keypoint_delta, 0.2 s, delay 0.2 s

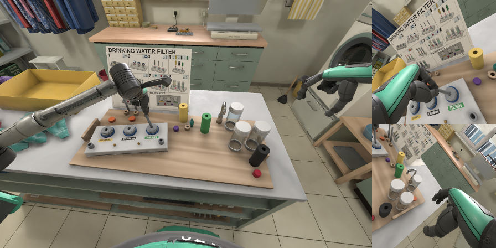R 380 269 328, -1 100 2, -39 -2 92, 68, tips 15 5 124, 24 89 125, 6 89 125, -10 40 66, -22 39 60. L -158 378 420, 0 100 0, 23 0 -97, 0, tips 13 -40 124, 17 -50 125, 6 -44 67, -10 -41 60, -22 -40 54. Base. Head 7 45. Camera 1391, 0 74 68, 100 1 0

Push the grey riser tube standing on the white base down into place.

R500500500t500500500i500501500m500500500r500500499l500500500 L502497500t502496499i501504499m500499498r499499499l501500499 B500500500
